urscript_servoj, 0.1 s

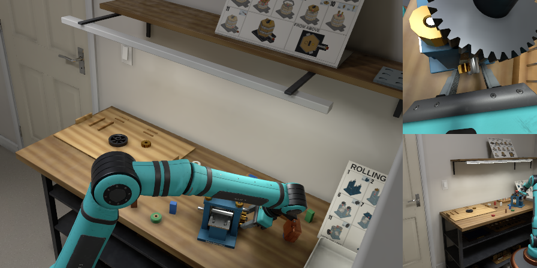R joints 36 16 93 29 96 19, 656 -295 63, -3 61 -79, 85 43 30, 50. Base. Camera -253 -735 1014, 68 51 -53, 64 -77 9
servoj([0.6223, 0.2736, 1.6299, 0.5020, 1.6694, 0.3274])
rq_move(139)
set_base([0.000, 0.000, 0.0000])

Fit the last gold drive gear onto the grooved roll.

servoj([0.6275, 0.2872, 1.5772, 0.4917, 1.7049, 0.3287])
